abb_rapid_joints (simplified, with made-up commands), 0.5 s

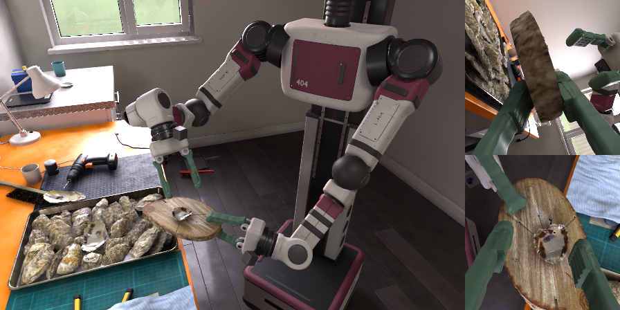R joints 33 28 84 -118 94 -44, 508 -150 871, 23 57 -79, 88 -47 -8, 57. L joints 30 -8 24 -66 70 -47, 496 -72 790, 31 -93 17, -6 16 99, 19. Torso joints 682. Camera 935 319 1337, -68 -51 -52, -60 80 -1
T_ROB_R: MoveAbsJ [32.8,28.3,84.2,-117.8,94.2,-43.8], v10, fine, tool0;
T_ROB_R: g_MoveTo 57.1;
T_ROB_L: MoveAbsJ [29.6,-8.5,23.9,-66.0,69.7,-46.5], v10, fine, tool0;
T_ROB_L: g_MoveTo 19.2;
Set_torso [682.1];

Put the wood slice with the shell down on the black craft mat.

T_ROB_R: MoveAbsJ [24.0,33.1,83.1,-96.1,87.0,-39.8], v200, fine, tool0;
T_ROB_R: g_MoveTo 49.7;
T_ROB_L: MoveAbsJ [29.5,-8.6,23.8,-65.5,70.3,-47.0], v10, fine, tool0;
T_ROB_L: g_MoveTo 1.0;
